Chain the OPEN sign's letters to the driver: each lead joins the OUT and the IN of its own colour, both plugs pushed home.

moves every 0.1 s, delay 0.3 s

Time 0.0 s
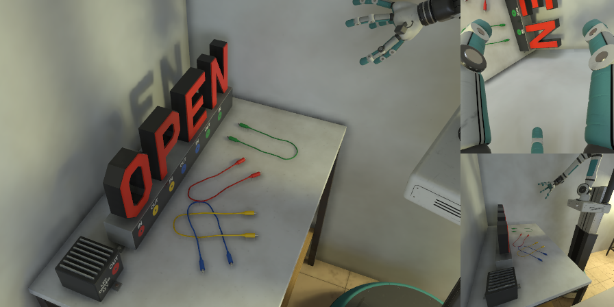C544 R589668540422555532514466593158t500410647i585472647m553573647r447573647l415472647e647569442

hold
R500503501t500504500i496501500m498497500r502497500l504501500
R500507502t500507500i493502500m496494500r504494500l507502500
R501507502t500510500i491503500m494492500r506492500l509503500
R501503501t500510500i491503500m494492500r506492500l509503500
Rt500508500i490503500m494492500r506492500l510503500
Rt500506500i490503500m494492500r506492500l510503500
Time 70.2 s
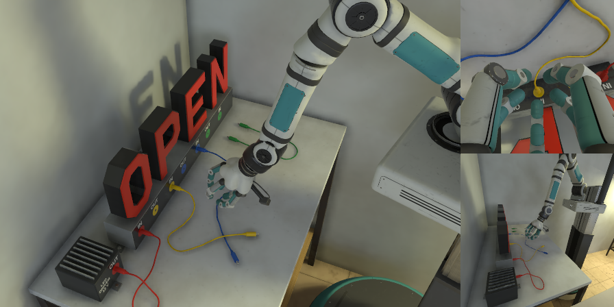C544 R490754472450585514414449503035t500475647i524492647m515520647r485520646l476492647e559605461

R510500493489516493500t500497502i504499503m503504503r498504503l496499503
R506500497495509496500r498503502
R506500500497506497500m503504502
R505499499498505497500
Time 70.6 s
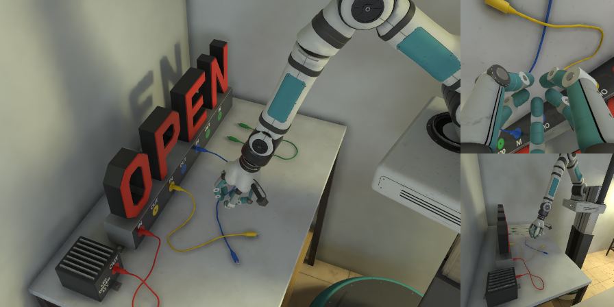C544 R497754468465594504417467545023t500480645i518494645m511515645r489515645l482494645e561602462

R505499498498505497500
R505499498499505497500
R504499499498505497500
R504499499497505498500
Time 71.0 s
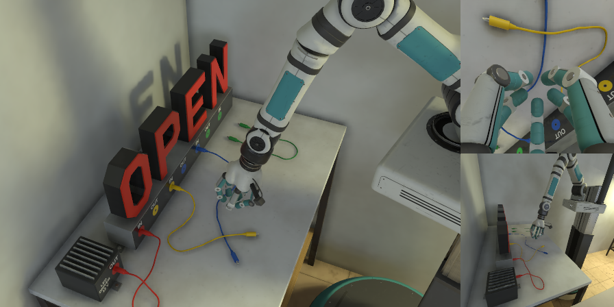C544 R499754467470596501421475556029t500478647i521494647m513518647r487518646l480493647e561602463

R505500498497505498500
R507500496497509496500
R511500494496516491500
R514501492496521488500
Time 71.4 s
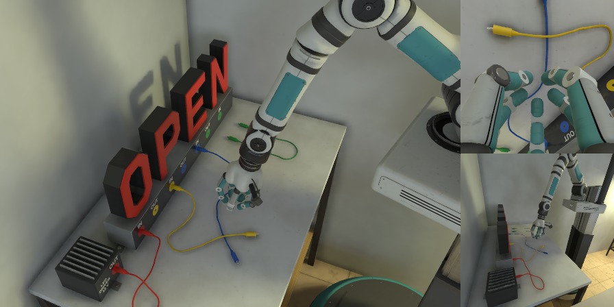C544 R501754466475597500425480563029t500478647i521494647m513518647r487518646l479493647e561602462

R515502492497521488500
R514502492499520489500
R514502492501520490500
R513503492501519491500
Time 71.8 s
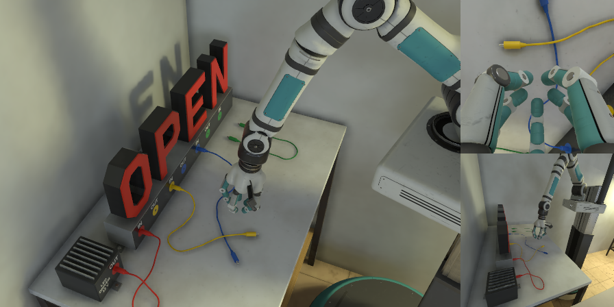C544 R505755463487599499439492579029t500478647i521494647m513518647r487518646l479493647e561602461

R512503493500517492500
R509502495500512494500
R505500498500506497500
hold
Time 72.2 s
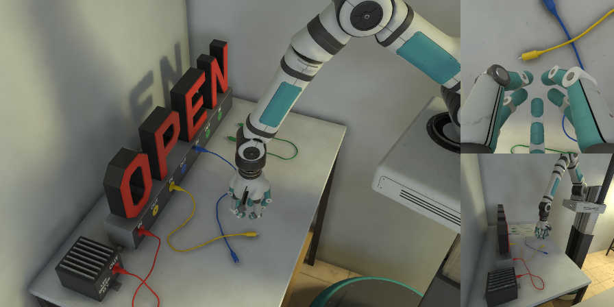C544 R511756460502600501465500594029t500478647i521494647m513518647r487518646l479493647e559604458

R501499500
hold
R501505497499498501500
R500518492499495501500
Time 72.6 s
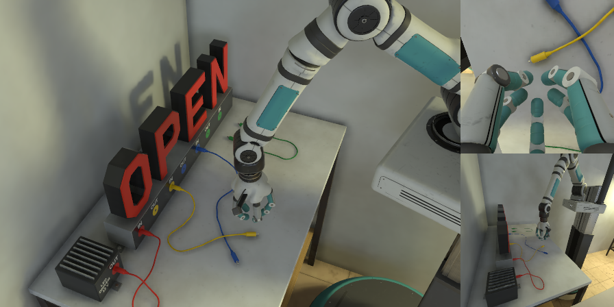C544 R513757458508600500476502597029t500478647i521494647m513518647r487518646l479493647e558605458

R498527490500493500500
R498529492500492500500
R500524495499494501500
R502517498499497501500
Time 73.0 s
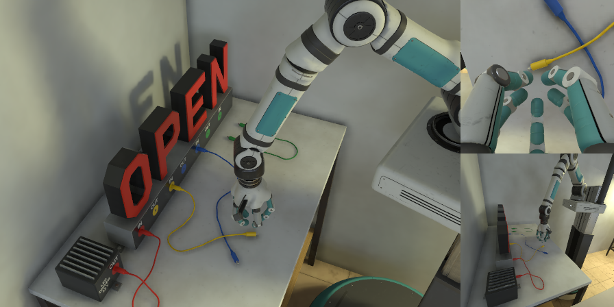C544 R513763456508600500471502596029t500478647i521494647m513518647r487518646l479493647e556608457

R502511500
R502507500
R502504500
R502504500
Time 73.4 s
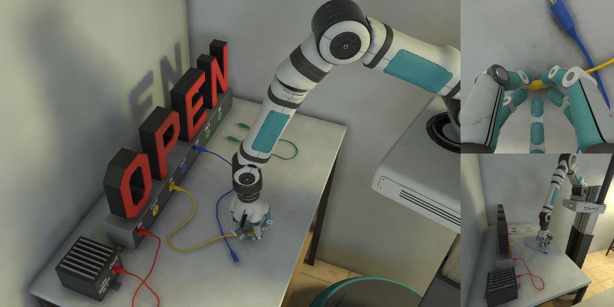C544 R512773454507600500464503593029t500478647i521494647m513518647r487518646l479493647e551617455

R502504500t500501500i498500499m499499500r501499500l502501499
Rt500503499i496501498m498497499r502498499l504501498
Rl504501498
R503499501t500501500i501500500m500500501r500499500l500500501
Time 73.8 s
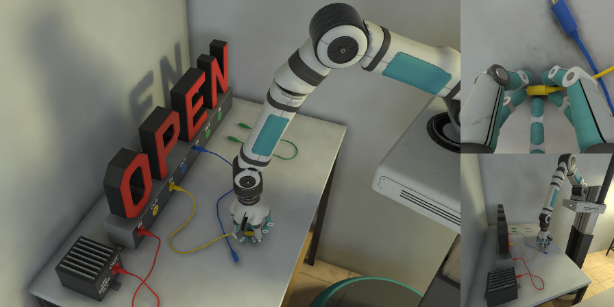C544 R513775454507600500464503593029t500478647i521494647m513518647r487518646l479493647e550619455

R502498500500500496500t500499501
R500497500501500488500i502499501
R498496500501500482500
R497496500501500479500l500500499
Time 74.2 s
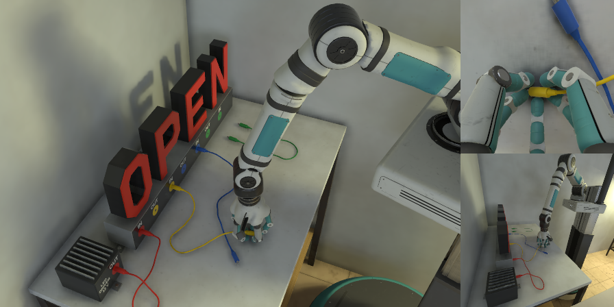C544 R513775454508600500464503593025t500480646i519494646m512516646r488517646l481494646e550620455

R498496500501500479500
R498496500501500479500
R499496500501500479500m500500499
R499497500501500479500
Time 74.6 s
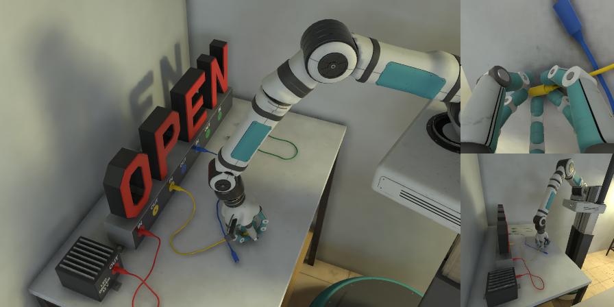C544 R512774454535594501466511593026t500479647i520493647m512517647r487517646l480494647e547628455

R499498500501500484500
R501498500500500492500
R502498500
hold
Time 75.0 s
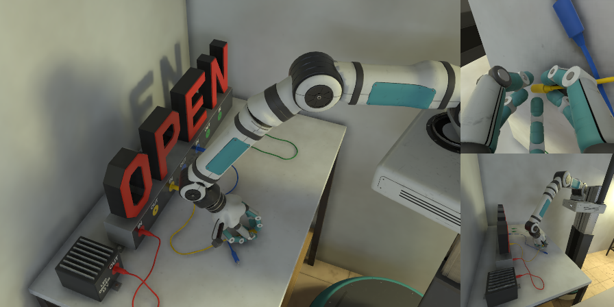C544 R512772454562578503471519594026t500479647i521493647m512517646r487517646l480494646e543646454

hold
hold
Rt500504499i497501500m499498500r502498500l502501500
Rt500506499i495502500m498496500r503497500l504501500
